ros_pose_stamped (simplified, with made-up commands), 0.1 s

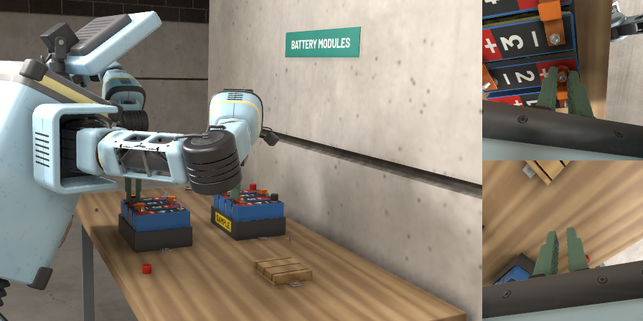R 370 -385 198, 0 0 -100, -73 -68 0, 13. L 317 -17 121, 0 1 -100, -78 63 0, 14. Base. Camera -467 -1329 495, 66 73 -17, 74 -67 3
right_pose: {position: {x: 0.3700, y: -0.3852, z: 0.1975}, orientation: {x: 0.916, y: -0.401, z: -0.001, w: 0.001}}
right_gripper: {position: 0.0128}
left_pose: {position: {x: 0.3166, y: -0.0171, z: 0.1207}, orientation: {x: -0.433, y: 0.901, z: 0.003, w: 0.003}}
left_gripper: {position: 0.0141}
base: {forward: 0.0000, left: 0.0000, turn_left: 0.000}

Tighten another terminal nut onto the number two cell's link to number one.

right_pose: {position: {x: 0.3701, y: -0.3852, z: 0.1974}, orientation: {x: 0.916, y: -0.401, z: -0.001, w: 0.001}}
left_pose: {position: {x: 0.3168, y: -0.0171, z: 0.1208}, orientation: {x: -0.432, y: 0.902, z: 0.003, w: 0.003}}
left_gripper: {position: 0.0001}
